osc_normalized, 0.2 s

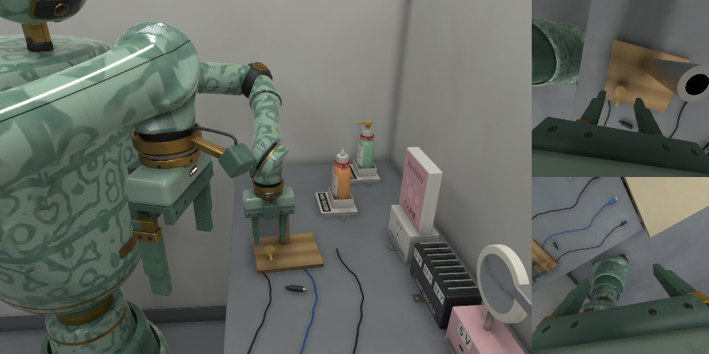R 401 -216 344, 0 0 -100, 0 -100 0, 110. L 397 189 77, -1 1 -100, 93 37 -1, 50. Base. Camera 599 -565 637, -23 86 -46, 97 25 -3

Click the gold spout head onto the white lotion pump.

[0.000, 0.000, 0.000, 0.000, 0.000, 0.000, -1.00, 0.004, -0.002, -0.041, 0.000, 0.000, 0.000, 0.09, 0.000, 0.000, 0.000]
